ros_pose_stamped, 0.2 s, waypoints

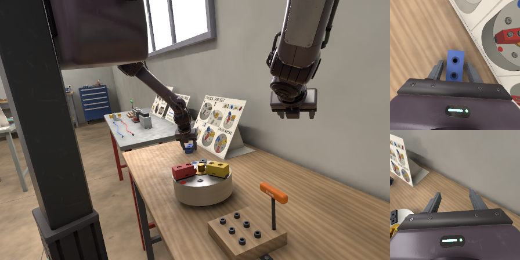R 489 -294 1061, 77 29 -57, 35 -94 0, 70. L 590 353 803, 34 25 -90, 58 -81 0, 56. Base. Camera -198 -628 1232, 63 73 -26, 74 -67 -10
right_pose: {position: {x: 0.4890, y: -0.2942, z: 1.0608}, orientation: {x: -0.872, y: -0.157, z: -0.456, w: 0.082}}
right_gripper: {position: 0.0699}
left_pose: {position: {x: 0.5898, y: 0.3526, z: 0.8025}, orientation: {x: -0.929, y: -0.299, z: -0.208, w: 0.069}}
left_gripper: {position: 0.0559}
base: {forward: 0.0000, left: 0.0000, turn_left: 0.000}

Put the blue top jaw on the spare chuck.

right_pose: {position: {x: 0.4890, y: -0.2942, z: 1.0609}, orientation: {x: -0.872, y: -0.157, z: -0.456, w: 0.082}}
left_pose: {position: {x: 0.5895, y: 0.3531, z: 0.8029}, orientation: {x: -0.928, y: -0.300, z: -0.208, w: 0.070}}
left_gripper: {position: 0.0179}
base: {forward: 0.0001, left: 0.0000, turn_left: 0.000}
